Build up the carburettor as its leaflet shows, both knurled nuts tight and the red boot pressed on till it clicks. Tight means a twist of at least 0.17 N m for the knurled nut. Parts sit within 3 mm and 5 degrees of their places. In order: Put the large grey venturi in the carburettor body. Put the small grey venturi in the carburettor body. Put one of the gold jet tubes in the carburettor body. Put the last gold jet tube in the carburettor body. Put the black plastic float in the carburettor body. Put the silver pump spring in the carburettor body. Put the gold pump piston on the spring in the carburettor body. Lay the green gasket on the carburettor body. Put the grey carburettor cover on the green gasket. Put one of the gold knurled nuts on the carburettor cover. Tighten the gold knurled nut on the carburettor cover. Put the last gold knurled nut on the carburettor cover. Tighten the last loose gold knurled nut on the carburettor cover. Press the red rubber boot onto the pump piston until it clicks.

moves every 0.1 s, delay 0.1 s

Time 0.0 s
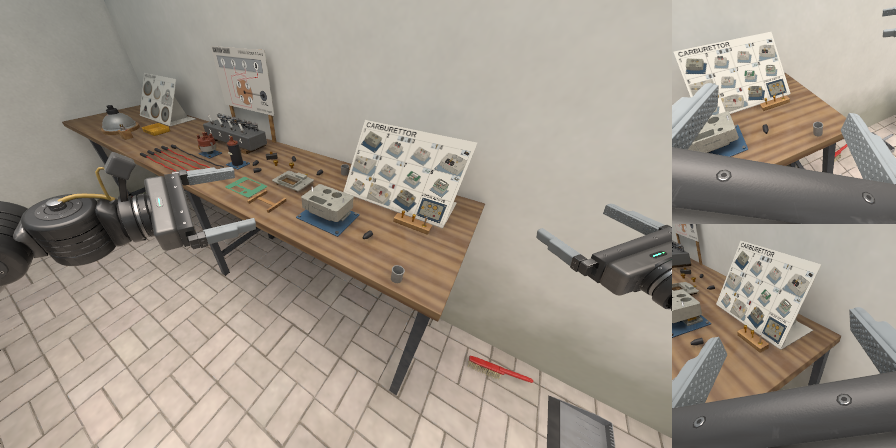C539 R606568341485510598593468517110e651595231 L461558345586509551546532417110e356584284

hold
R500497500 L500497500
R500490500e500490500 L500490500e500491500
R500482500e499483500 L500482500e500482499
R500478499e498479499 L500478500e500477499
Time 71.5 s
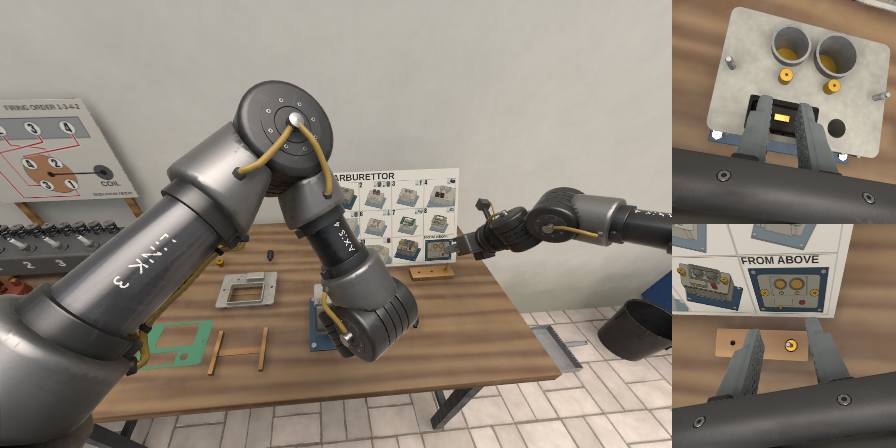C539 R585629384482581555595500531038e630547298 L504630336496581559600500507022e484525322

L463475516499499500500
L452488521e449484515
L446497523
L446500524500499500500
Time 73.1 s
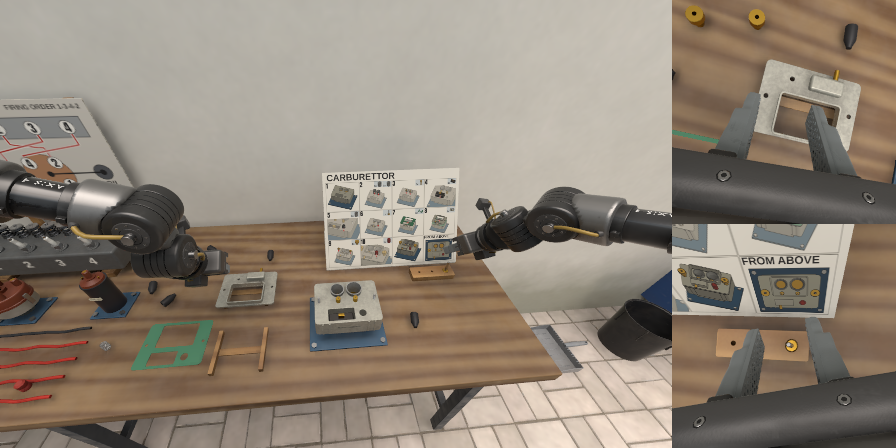C539 R585628384482581555595500531038e630547298 L424621357493583556599500512042e375533314

L444500480
L446499476500499500500
L447500474
L449500472500499500500
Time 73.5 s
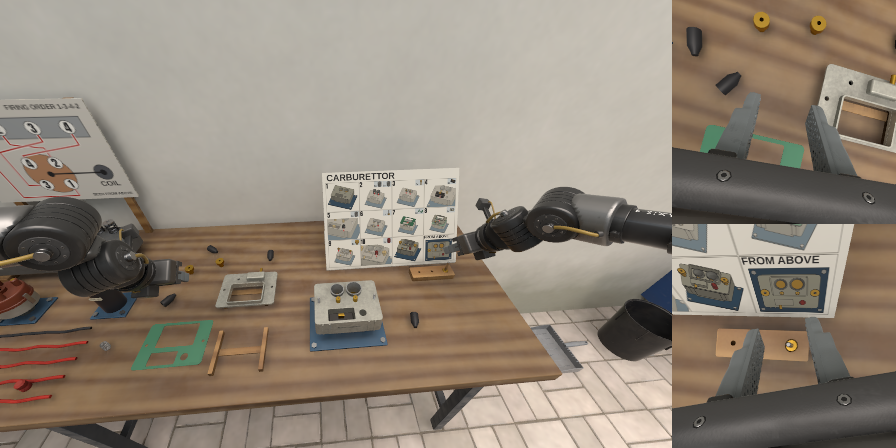C539 R585628384482581555595500531038e630547298 L401621350493583556599500513042e353544288

L450500471
L450500471499499500500
L450503472499498501500e492536433
L450507472
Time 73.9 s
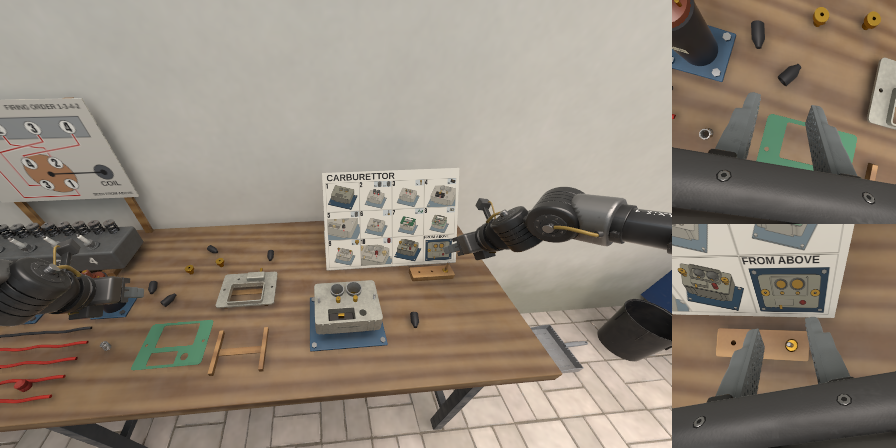C539 R585628384482581556595500531038e631547298 L381621339493583555599499514042e343557258

L457517475
L465531479499499500500
L477537487e506519473
L489533494e504514485
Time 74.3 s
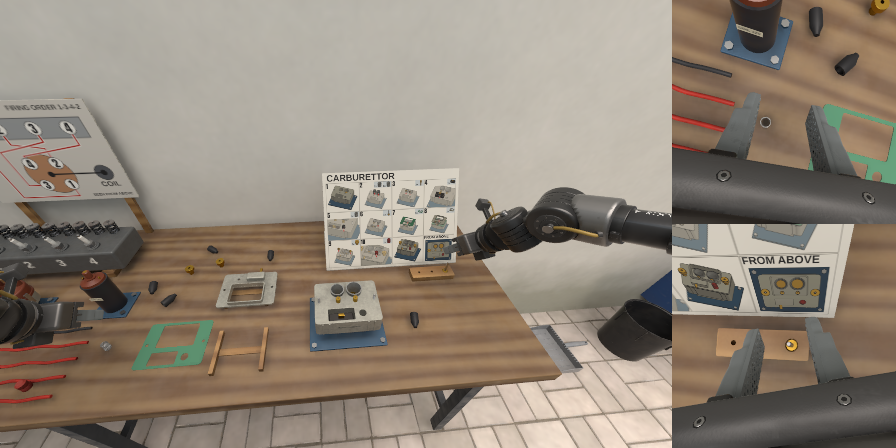C539 R585628384482581556595500531038e630547298 L363628329491584554599500516042e344570236

L496521498e503510493
L500510499e501503498
hold
hold
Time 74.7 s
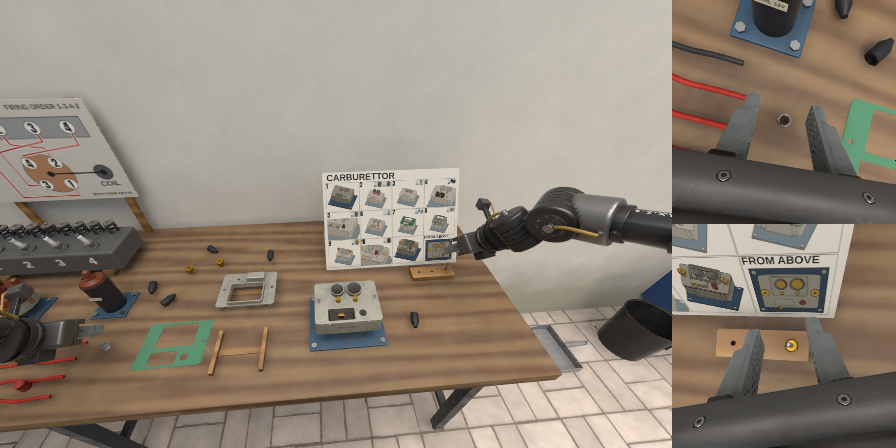C539 R585628384482581555595500531038e630547298 L360637327491584554599500516042e345573231

hold
L502507501
L504515501
L505521500
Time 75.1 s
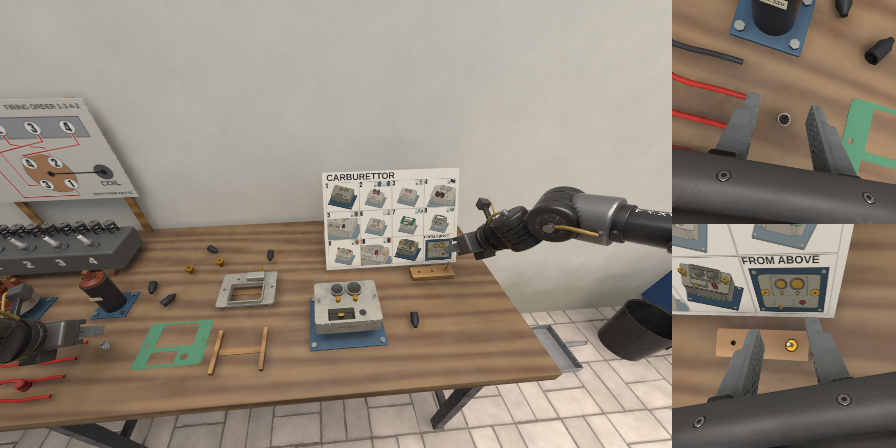C539 R585628384482581556595500531038e630547298 L360638327491584554599500516042e345573232

L504522500e502507502
L502520500e502509499
L501516500
L500510499
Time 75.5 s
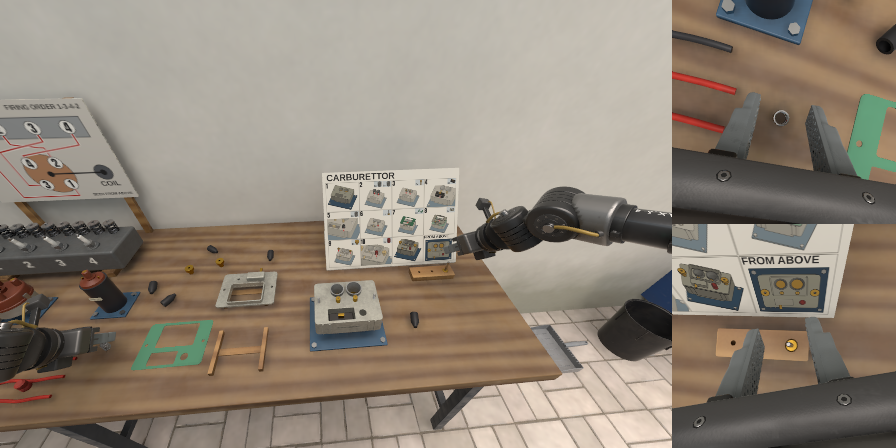C539 R585628384482581556595500531038e630547298 L362647327491584554599500516042e345575233

hold
hold
L501499500500500500460
L501500500500500500460
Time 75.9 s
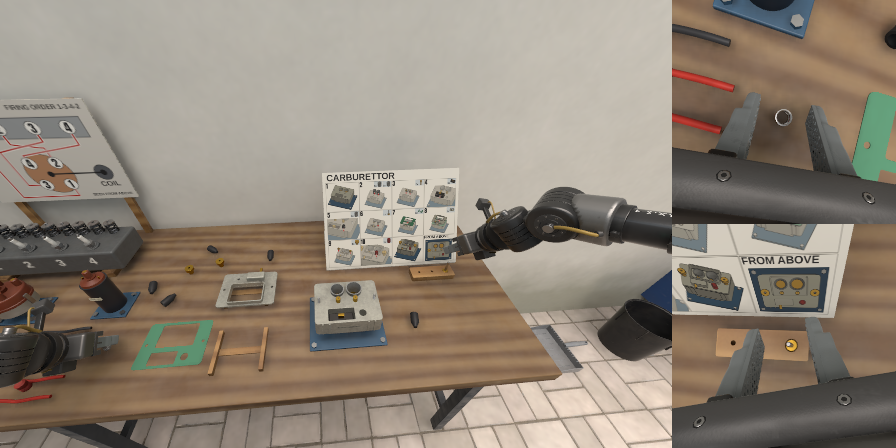C539 R585628384482581556595500531038e630547298 L362649327491584554599500516042e345576232

L500500500500500500460
L500500500500500500464
hold
hold
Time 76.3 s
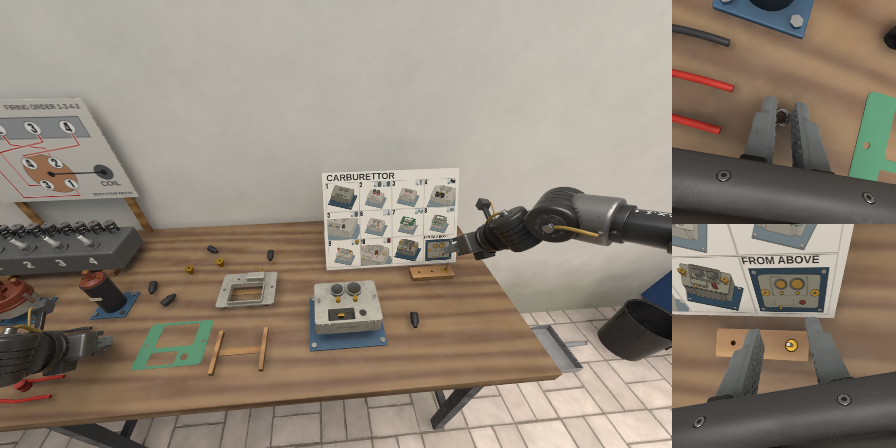C539 R585628384482581555595500531038e630547298 L362649327491584554599500516014e345576232

L500498500
L500490500
L501480500
L505466501500502500500e497491500
L510459501500503500500e497489504
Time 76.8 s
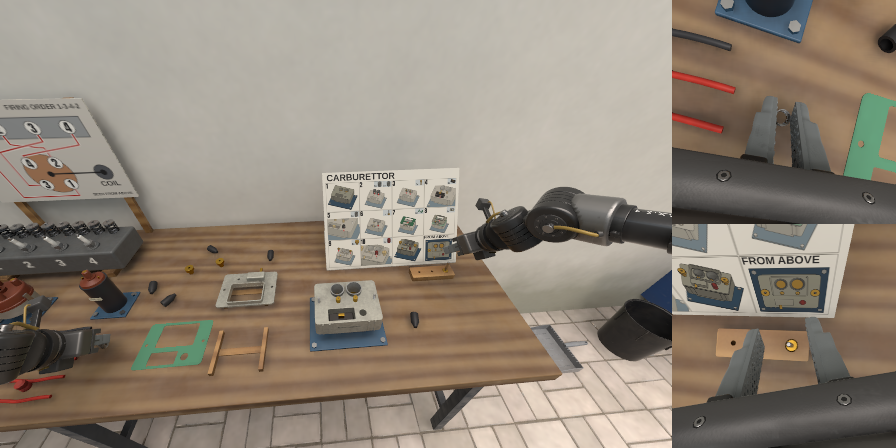C539 R585628384482581555595500531038e631547298 L362645327491584554599500516014e345575232

L512463501500504500500e497489506
L512475501499504500500e497491508
L507487501
L503495501500501500500
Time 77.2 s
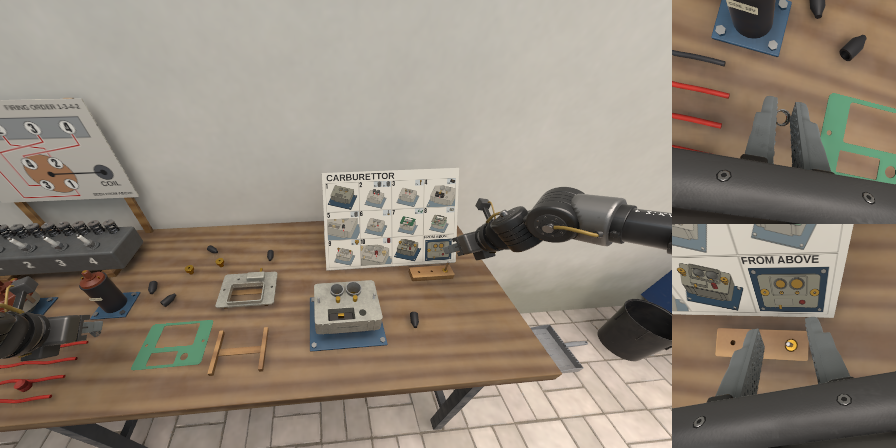C539 R585628384482581556595500531038e630547298 L366632327494584554599500511014e344571234

hold
hold
hold
L508494501500501500500
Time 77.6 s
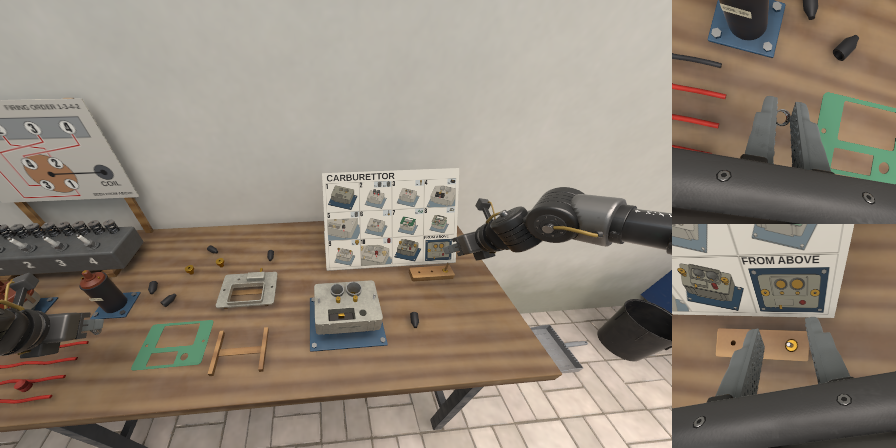C539 R585628384482581556595500531038e630547298 L367631327494584554599500510014e344571235

L517488503500502500500
L530482507500504500500
L541479511500504500500
L548480517500505500500
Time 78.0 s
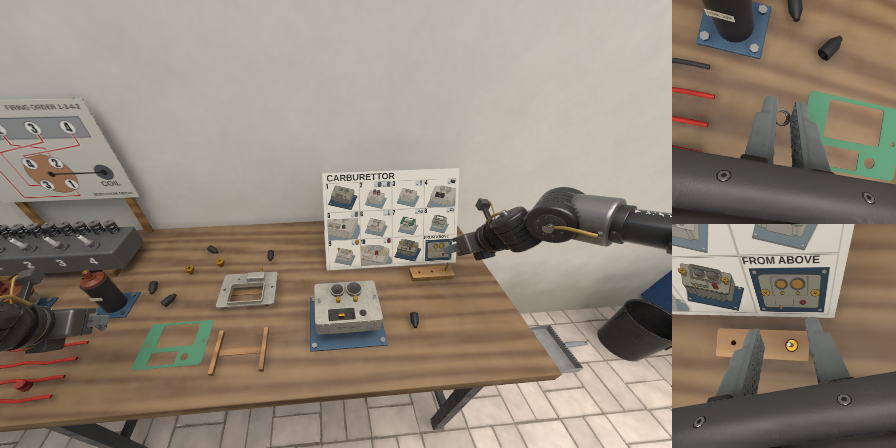C539 R585628384482581556595500531038e631547298 L373627329496583555600500508014e343567239

L550483521500506500500
L550488526500507500500
L550492528500508500500
L549496530499507500500
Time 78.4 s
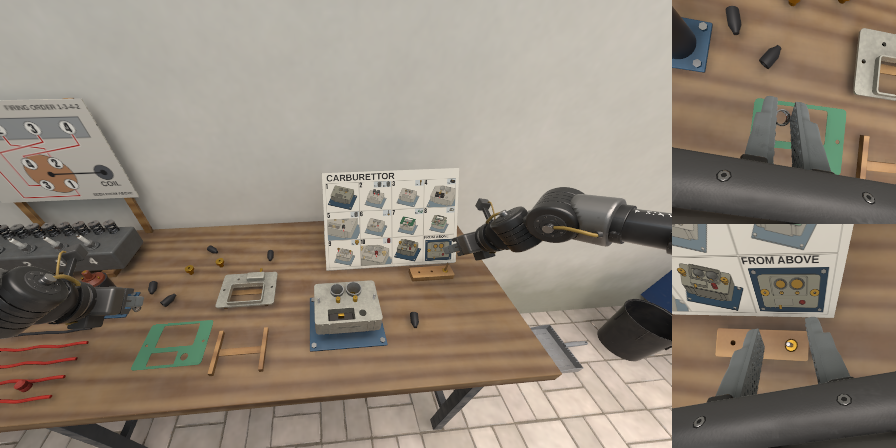C539 R585628384482581556595500531038e630547298 L393620336500583555600500500014e344554263

L547498531500507499500e526471563
L548499532500506499500
L548499530500506500500
L551499527500506500500
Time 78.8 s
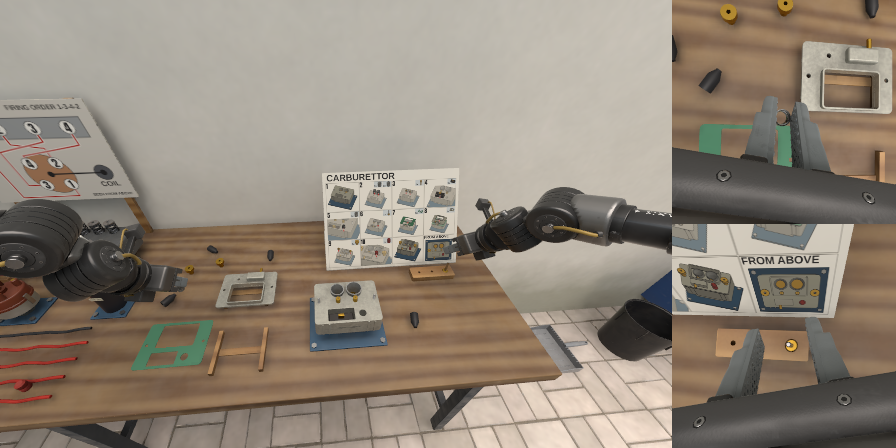C539 R585628384482581555595500531038e630547298 L412619349505584555600500491014e354542289

L552499523501506500500
L553499518501506500500e543487545
L555500512500507500500e547486542
L557500507500507500500
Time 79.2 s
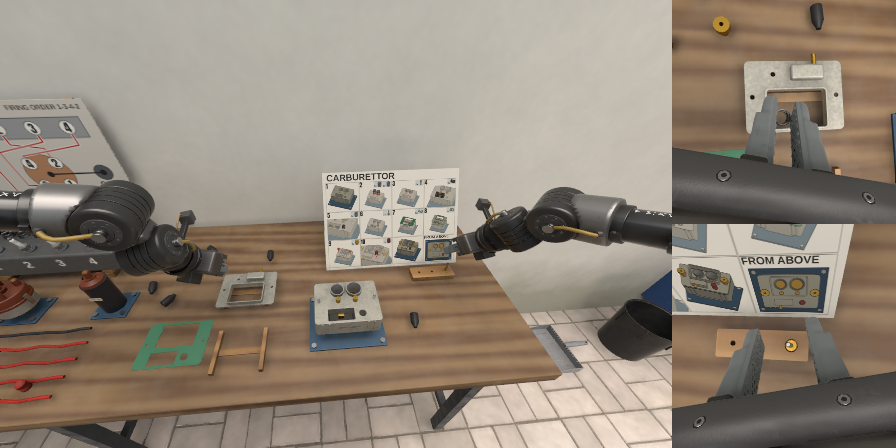C539 R585628384482581555595500531038e630547298 L433619358509584554598500483014e371536310

L558500501500507499500
L557499496500507499500
L556499492500507500500
L554499487500507500500e557491524
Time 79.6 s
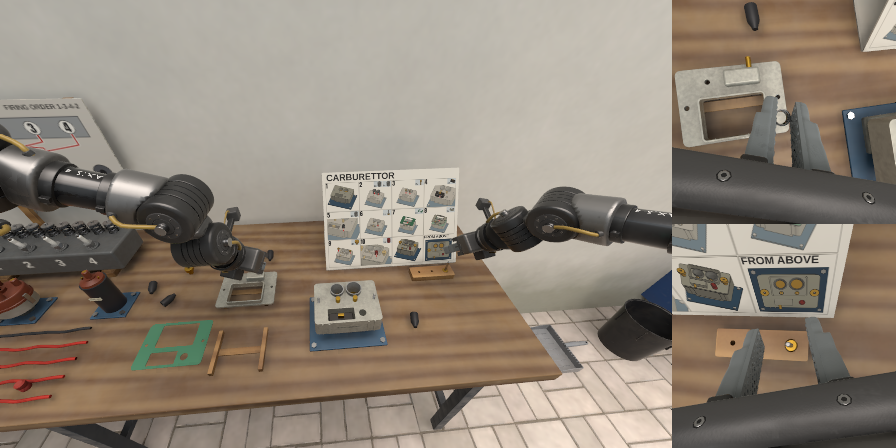C539 R585628384482581555595500531038e630547298 L456619360515584553596500473014e391532325

L555500483500507500500e558490520
L554499480500507500500e559490516
L553500478500506500500e560493513
L552499478500506499500e561493508
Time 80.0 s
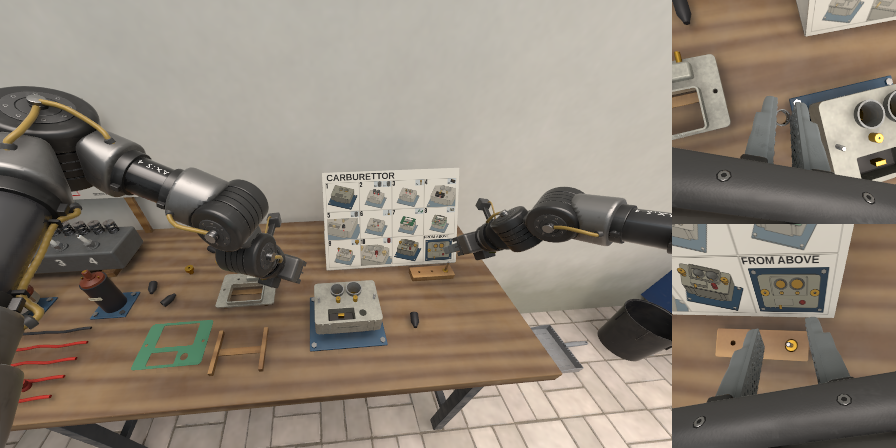C539 R585628384482581555595500531038e630547298 L478619353519584551593500464014e414528333

L552500477500506500500
L553499477500507500500
L553500477500507500500
L550504478500506500500
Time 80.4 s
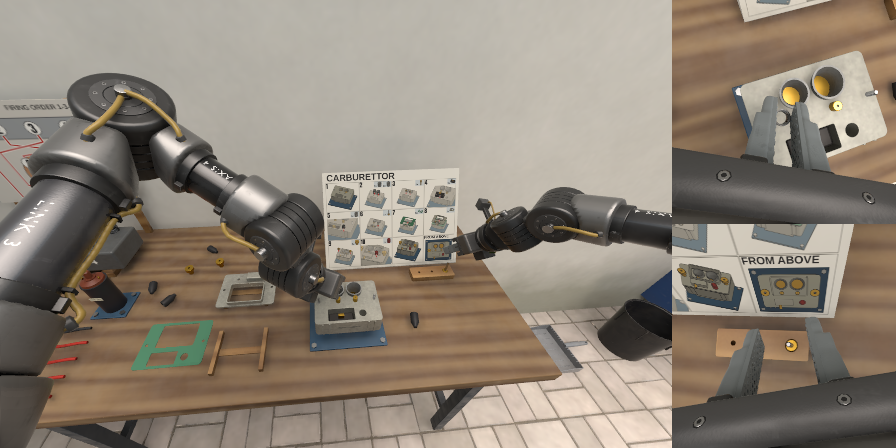C539 R585628384482581555595500531038e630547298 L499619344524584549590500456014e439526335

L545508480500506499500
L529514487
L513518494e517514500
L502513499500501500500
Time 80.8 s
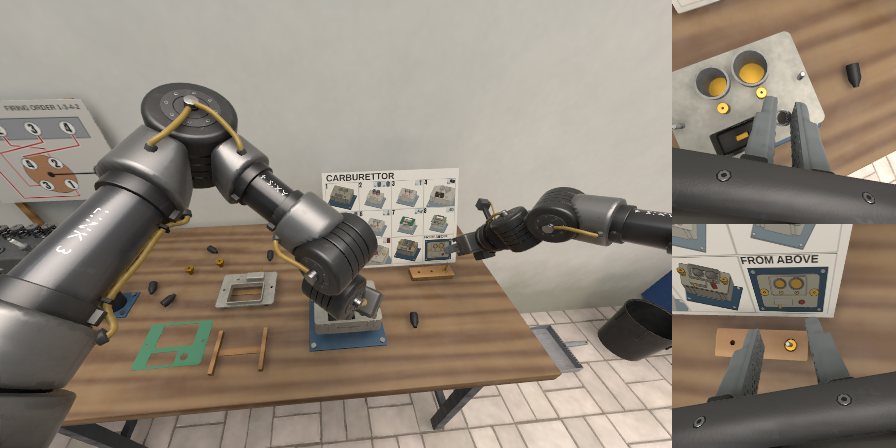C539 R585628384482581556595500531038e630547298 L516622337528584547586500450014e456529334

hold
L500500500
L500500499
hold
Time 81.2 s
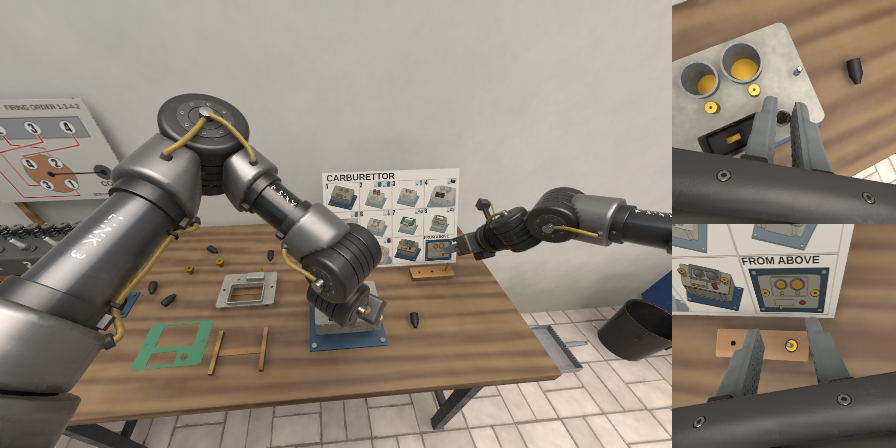C539 R585628384482581555595500531038e630547298 L517625336528584547586500449014e458532334

L500501500
L500502501
L500504501
L500505501
